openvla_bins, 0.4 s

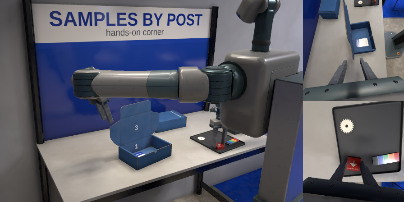R 403 262 1742, -3 95 30, 93 -8 35, 49. L -224 92 1475, 25 81 54, 67 26 -69, 50. Base. Camera 1589, 3 -95 -30

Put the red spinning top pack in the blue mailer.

126 114 124 128 127 127 92 128 128 128 128 128 128 100 128 128 128
